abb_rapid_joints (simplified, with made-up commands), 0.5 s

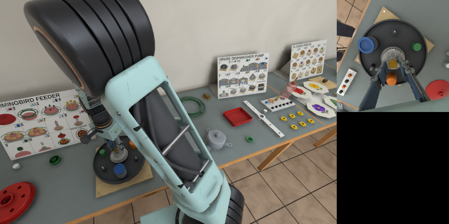R joints -44 27 -15 115 11 40 62, 403 227 140, 0 -1 -100, 64 77 0, 35. Torso joints 439. Base. Camera -3 109 728, 67 -22 -71, -31 -95 0
MoveAbsJ [-44.3,27.3,-15.3,114.6,10.5,39.6,62.3], v10, fine, tool0;
g_MoveTo 34.7;
Set_torso [439.0];
Set_base [0.0,0.0,0.0];

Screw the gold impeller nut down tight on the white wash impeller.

MoveAbsJ [-33.0,26.8,-1.8,114.1,0.9,39.6,10.6], v150, fine, tool0;
Set_base [0.1,0.1,0.0];
